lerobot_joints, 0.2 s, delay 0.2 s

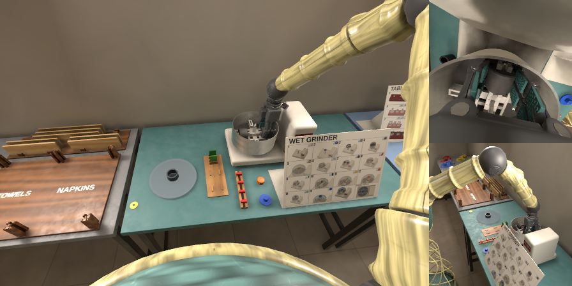R joints 125 26 14 94 -43 -40 113, 790 -340 974, 0 1 -100, -100 2 0, 51. Torso joints 765. Base. Camera 130 -10 1614, 69 -8 -72, -12 -99 0
{"j1.pos": 125.4, "j2.pos": 26.0, "j3.pos": 13.7, "j4.pos": 93.9, "j5.pos": -42.6, "j6.pos": -39.8, "j7.pos": 112.7, "grip.pos": 46, "t1.pos": 764.6, "forward.pos": 0.0, "left.pos": 0.0, "turn_left.pos": 0.0}

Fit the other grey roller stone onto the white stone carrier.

{"j1.pos": 125.3, "j2.pos": 26.0, "j3.pos": 13.7, "j4.pos": 93.8, "j5.pos": -42.6, "j6.pos": -39.8, "j7.pos": 112.6, "grip.pos": 59, "t1.pos": 764.5, "forward.pos": -0.1, "left.pos": 0.0, "turn_left.pos": 0.0}
